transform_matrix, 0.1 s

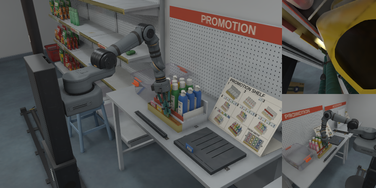R 587 -2 61, 3 -26 -96, 100 0 4, 18. Base. Camera -268 -1207 944, 43 78 -45, 86 -51 -5
matrix: 0.013 0.999 0.035 0.587 0.965 -0.004 -0.262 -0.002 -0.262 0.037 -0.964 0.061; gripper: 0.018
base: 0.000 0.000 0.000

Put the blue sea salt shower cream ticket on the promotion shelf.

matrix: 0.013 0.999 0.034 0.582 0.965 -0.004 -0.262 -0.005 -0.262 0.036 -0.964 0.078
